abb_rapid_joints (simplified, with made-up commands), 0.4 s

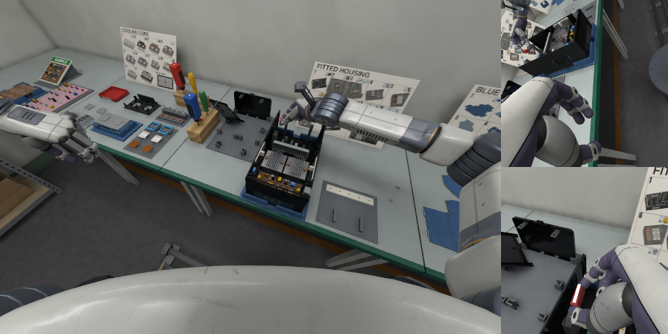R joints 77 47 -87 99 44 -44 100, 663 -128 180, 20 57 -80, 95 -30 2, 13, tips 15 27 125, 16 67 125, 6 44 67, -10 41 60, -21 40 54. L joints 105 91 -94 100 127 -90 -73, 390 430 277, 0 0 -100, -8 100 0, 30, tips 15 -24 124, 23 -69 125, 7 -69 125, -10 -40 66, -22 -39 60. Torso joints 679. Base. Head 0 54. Camera 123 0 614, 58 0 -81, 0 -100 0
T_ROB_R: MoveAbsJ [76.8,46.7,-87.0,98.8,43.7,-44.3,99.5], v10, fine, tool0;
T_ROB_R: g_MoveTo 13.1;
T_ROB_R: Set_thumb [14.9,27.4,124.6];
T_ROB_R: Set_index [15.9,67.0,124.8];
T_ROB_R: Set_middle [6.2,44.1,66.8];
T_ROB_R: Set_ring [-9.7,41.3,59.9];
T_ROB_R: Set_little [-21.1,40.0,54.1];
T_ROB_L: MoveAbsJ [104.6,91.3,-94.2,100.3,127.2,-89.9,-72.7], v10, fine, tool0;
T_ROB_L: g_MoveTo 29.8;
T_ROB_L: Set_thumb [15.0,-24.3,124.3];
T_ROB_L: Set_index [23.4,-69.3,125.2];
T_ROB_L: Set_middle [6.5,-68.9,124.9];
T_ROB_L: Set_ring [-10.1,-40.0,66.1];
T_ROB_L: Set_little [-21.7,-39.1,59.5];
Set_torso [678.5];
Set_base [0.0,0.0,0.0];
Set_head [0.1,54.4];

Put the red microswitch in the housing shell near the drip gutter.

T_ROB_R: MoveAbsJ [68.5,43.9,-84.9,97.9,30.3,-43.8,114.1], v150, fine, tool0;
T_ROB_R: g_MoveTo 0.0;
T_ROB_R: Set_thumb [15.9,32.4,123.6];
T_ROB_R: Set_index [16.2,63.0,123.9];
T_ROB_R: Set_middle [6.1,44.2,66.8];
T_ROB_R: Set_ring [-9.8,41.5,59.6];
T_ROB_R: Set_little [-20.7,40.0,54.1];
T_ROB_L: MoveAbsJ [104.8,91.2,-94.0,100.3,127.3,-90.2,-72.5], v10, fine, tool0;
T_ROB_L: g_MoveTo 29.9;
T_ROB_L: Set_thumb [15.4,-24.1,124.8];
T_ROB_L: Set_middle [6.6,-69.0,124.9];
T_ROB_L: Set_ring [-10.1,-39.8,65.7];
T_ROB_L: Set_little [-21.5,-39.1,59.6];
Set_torso [676.4];
Set_head [0.0,54.3];
